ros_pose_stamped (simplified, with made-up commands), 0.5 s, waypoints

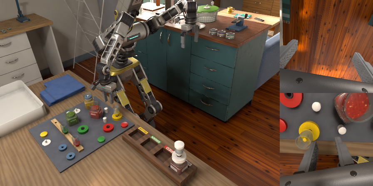R 334 -396 115, 0 -1 -100, -96 -29 0, 35. L 475 141 332, 0 0 -100, 0 100 0, 110. Base. Camera 1327 -933 894, -66 51 -56, 65 76 -8
right_pose: {position: {x: 0.3341, y: -0.3956, z: 0.1145}, orientation: {x: 0.802, y: -0.597, z: 0.002, w: 0.002}}
right_gripper: {position: 0.0348}
left_pose: {position: {x: 0.4749, y: 0.1412, z: 0.3316}, orientation: {x: 0.000, y: -1.000, z: 0.000, w: 0.000}}
left_gripper: {position: 0.1100}
base: {forward: 0.0000, left: 0.0000, turn_left: 0.000}

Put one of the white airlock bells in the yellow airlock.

right_pose: {position: {x: 0.2907, y: -0.4024, z: 0.0702}, orientation: {x: 0.801, y: -0.599, z: 0.001, w: 0.001}}
left_pose: {position: {x: 0.4749, y: 0.1412, z: 0.3314}, orientation: {x: 0.000, y: -1.000, z: 0.000, w: 0.000}}
